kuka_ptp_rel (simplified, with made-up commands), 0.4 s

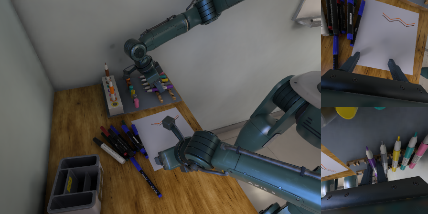R joints 19 52 -32 74 63 -101 13, 322 -439 32, -46 5 -89, -12 -99 0, 13. L joints 52 -2 -90 57 75 -45 -37, 429 -151 16, -1 -51 -86, -100 2 0, 80. Torso joints 466. Base. Camera 603 86 501, -34 -63 -70, -89 45 4

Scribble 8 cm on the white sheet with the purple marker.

R: PTP_REL {A1 -3.65, A2 4.43, A3 5.08, A4 7.15, A5 15.46, A6 0.08, A7 12.81}
R: GRIP(0.0)
L: PTP_REL {A1 0.14, A2 0.10, A3 -0.01, A4 0.31, A5 -0.07, A6 -0.13, A7 0.27}
SET_torso({t1 -1.5})
